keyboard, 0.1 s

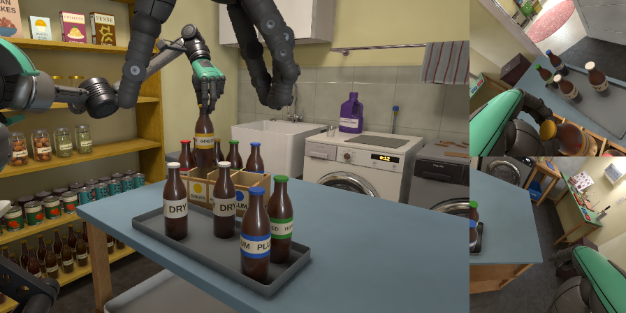R -26 13 261, 0 100 0, 97 0 25, 96, tips 15 -12 123, 21 106 124, 4 106 125, -13 107 122, -28 104 102. L -82 86 870, 1 100 0, -47 1 88, 17, tips 15 -30 124, 24 -63 125, 6 -61 125, -10 -43 56, -22 -41 51. Base. Camera 368, 0 25 97, 100 -1 0

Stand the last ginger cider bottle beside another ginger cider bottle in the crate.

L> f5 x15
